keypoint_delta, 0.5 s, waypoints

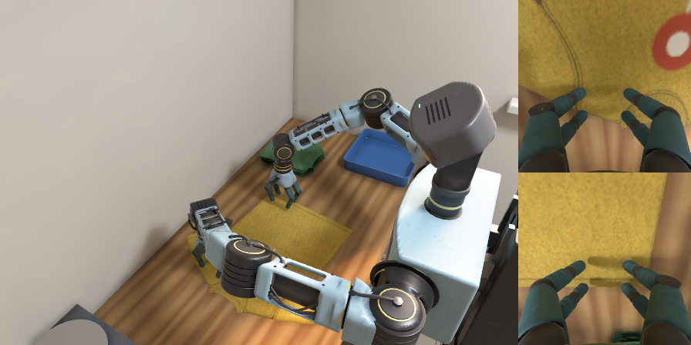R 44 956 1024, 0 100 0, -79 0 61, 49, tips 19 -33 131, 19 32 131, -19 32 131, -19 -32 131. L -172 957 747, 0 100 0, 79 0 -61, 50, tips 19 33 131, 19 -33 131, -19 -33 131, -19 33 131. Base. Camera 987, -3 63 77, 100 4 0

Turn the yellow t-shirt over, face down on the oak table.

R497516501500499499500500500t500500500i500500500m500500500r500500500 L497516501504500497497500503t500500500i500500500m500500500r500500500 B500500500
